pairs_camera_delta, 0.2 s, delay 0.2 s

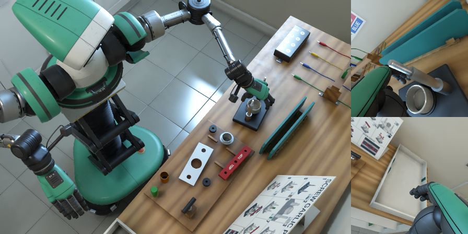R -301 227 1095, 2 50 86, 65 65 -39, 96, tips 15 -12 123, 21 106 124, 4 106 125, -13 107 122, -28 104 102. L 324 -58 1514, 6 37 93, -95 -26 16, 85, tips 15 3 124, 24 -96 125, 7 -96 125, -10 -40 65, -22 -40 58. Base. Camera 2223, -2 -50 -86

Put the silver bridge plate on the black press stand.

R: position x=+0 y=+0 z=+0 thumb thumb_x=+0 thumb_y=+0 thumb_z=+0 | L: position x=-26 y=-16 z=-79 rotation rx=-0.6 ry=+0.5 rz=+1.1 grip=-1 thumb thumb_x=+1 thumb_y=+0 thumb_z=+0 index index_x=+0 index_y=+0 index_z=+0 middle middle_x=+0 middle_y=+0 middle_z=+0 ring ring_x=+0 ring_y=+0 ring_z=+0 little little_x=+1 little_y=+1 little_z=+1 | base forward=+0 left=+0 turn_left=+0.0
